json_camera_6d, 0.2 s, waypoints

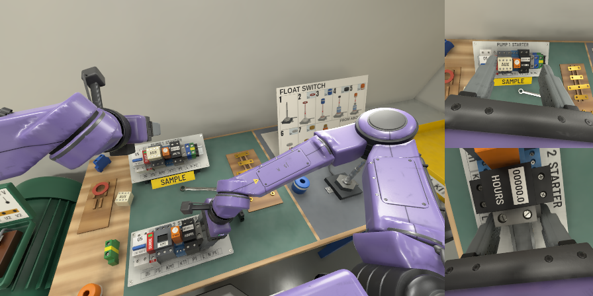R -58 256 532, -40 71 58, -27 -70 66, 59. L -194 -43 425, -6 -11 99, 100 -6 5, 63. Base. Camera 585, 0 -69 -72
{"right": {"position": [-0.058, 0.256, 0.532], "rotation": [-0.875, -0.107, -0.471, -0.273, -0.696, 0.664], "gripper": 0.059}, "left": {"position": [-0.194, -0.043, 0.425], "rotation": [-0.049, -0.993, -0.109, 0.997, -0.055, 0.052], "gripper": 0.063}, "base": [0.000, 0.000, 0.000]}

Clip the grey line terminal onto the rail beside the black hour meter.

{"right": {"position": [-0.058, 0.256, 0.532], "rotation": [-0.875, -0.106, -0.471, -0.273, -0.696, 0.664], "gripper": 0.078}, "left": {"position": [-0.195, -0.043, 0.425], "rotation": [-0.050, -0.993, -0.109, 0.997, -0.056, 0.052], "gripper": 0.063}, "base": [0.000, 0.000, 0.000]}
